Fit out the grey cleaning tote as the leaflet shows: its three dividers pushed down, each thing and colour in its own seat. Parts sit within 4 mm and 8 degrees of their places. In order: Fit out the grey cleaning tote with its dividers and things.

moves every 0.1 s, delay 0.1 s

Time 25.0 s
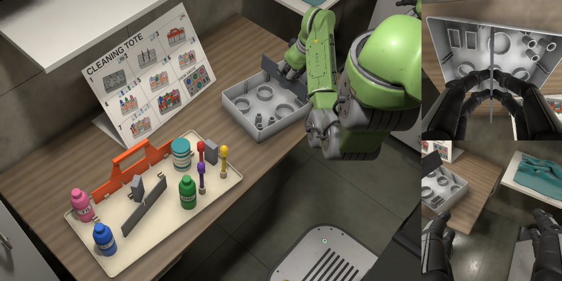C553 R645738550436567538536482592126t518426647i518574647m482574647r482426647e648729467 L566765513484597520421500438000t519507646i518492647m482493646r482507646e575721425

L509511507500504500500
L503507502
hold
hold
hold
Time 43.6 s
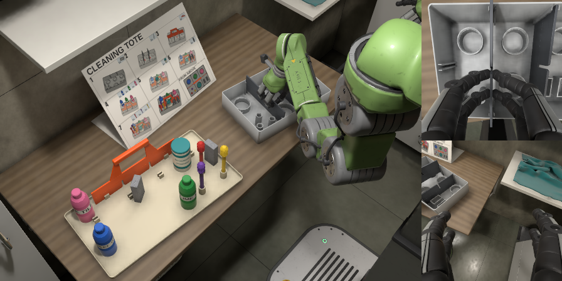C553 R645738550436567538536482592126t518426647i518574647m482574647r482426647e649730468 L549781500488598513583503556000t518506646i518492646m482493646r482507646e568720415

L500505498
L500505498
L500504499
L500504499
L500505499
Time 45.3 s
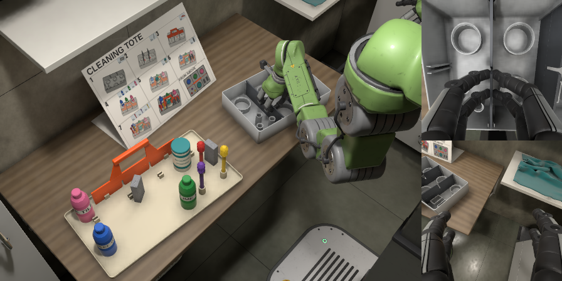C553 R645738550436567538536482592126t518426647i518574647m482574647r482426647e649730468 L549787500488598513583503556000t518506646i518492646m482493646r482507646e568721416

Lt500492496i500513494m500511495r500490496
Lt500499499i500502499m500502499r500498499
L500500499t500501500i500499500m500499500r500501500
Lt500501500i500499500m500499500r500501500
Lt500502500i500498500m500498500r500502500
Lt500502500i500498500m500498500r500502500
Lt500507500i500494500m500494500r500506500
Li500496500
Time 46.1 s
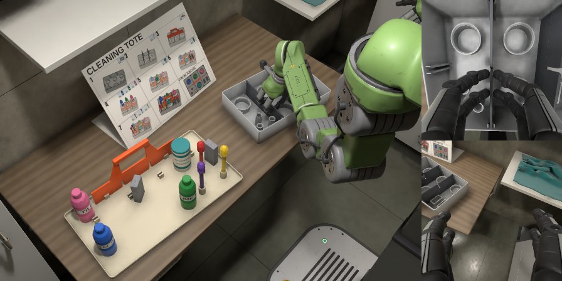C553 R645738550436567538536482592126t518426647i518574647m482574647r482426647e649730468 L549787500488598513583503556008t518511647i518488647m482489646r482511646e568721416

Li500497500
hold
L500496498
L501490498
L500484498
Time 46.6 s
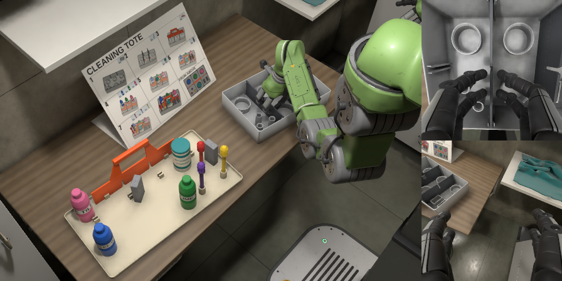C553 R645738550436567538536482592126t518426647i518574647m482574647r482426647e649730468 L549786500488598513583503556015t518516647i518485647m482485647r482515646e568721415

L497480497500502500500
L490479493499504500500t500504500i500495500m500496500r500504500
L480483487498507500500t500509500i500490500m500490500r500510500
L470485483498511500500m500491500
L461486478498515500500
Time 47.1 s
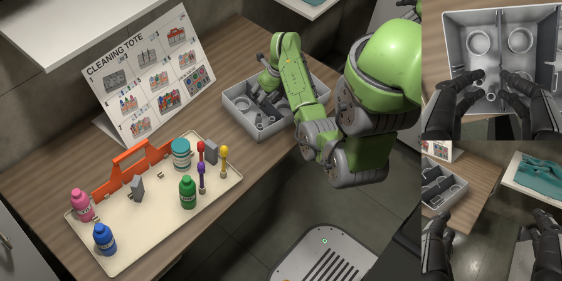C553 R645738550436567538536482592126t518426647i518574647m482574647r482426647e649730468 L541776496489599513588504547030t518523647i518477647m482477647r482523646e566720412

L456487475498516500500t500502500
L455488473497517500500
L455488473497517501500
L454489474497517501500
L454490473497518501500
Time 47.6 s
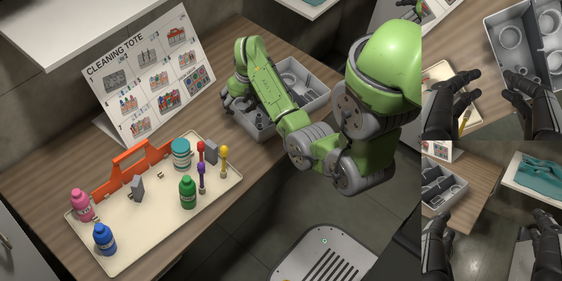C553 R645738550436567538536482592126t518426647i518574647m482574647r482426647e649730468 L517770482493599512598505517034t518525647i518475647m482475647r482525646e559719408

L454489473497518502500
L454489473497517502500e482499500
Re501501501 L454489473497517502500e480499501
L454489473498518502500
L454490473498518502500
